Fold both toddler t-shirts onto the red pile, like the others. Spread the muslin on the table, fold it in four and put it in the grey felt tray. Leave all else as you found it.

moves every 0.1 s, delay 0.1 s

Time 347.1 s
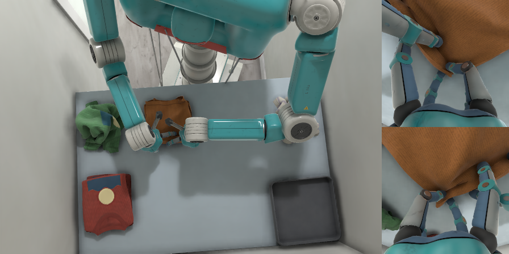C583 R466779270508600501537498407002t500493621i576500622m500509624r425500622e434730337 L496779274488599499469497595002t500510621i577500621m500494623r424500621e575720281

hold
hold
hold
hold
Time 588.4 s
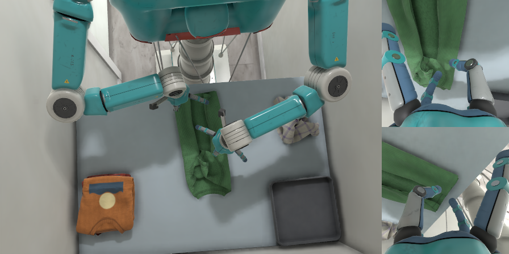C583 R489766308507600500513499599025t500481623i596500608m500519623r404500608e415705291 L524762269489599497550508586024t500519623i596500609m500481623r404500608e592707307

R499500501499488499500 L503501516502484500500
R499500501499488499500 L501500516502484500500
R499500501500489499500 L500500516503483501500
R499500501500490500500 L499501516503483501500
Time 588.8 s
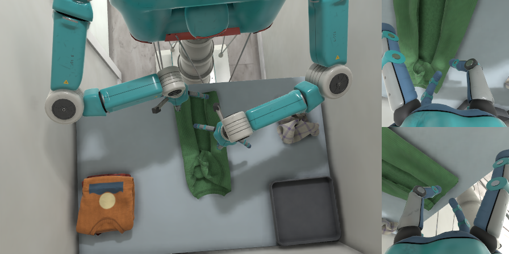C583 R488766308508600500495500600025t500481623i596500608m500519623r404500608e415703290 L524762276489599498527505596024t500519623i596500609m500481623r404500608e594711310

R499500501499491500500 L499501516502484500500
R499500501499492499500 L497501517502484500500
R499501501500492499500 L497502518502484501500
R499501501500492500500 L497503520502483501500
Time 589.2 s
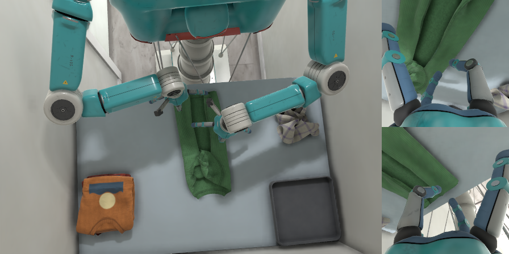C583 R488767308508600501482501598025t500481623i596500608m500519623r404500608e414702289 L523764283488599499503501600024t500519623i596500609m500481623r404500608e595716315

R500501501499492500500 L498503520502483501500
R500501502499492499500 L497503522502484500500
R500502502500492499500 L496504523502484500500
R499503501500492500500 L496505525502484501500
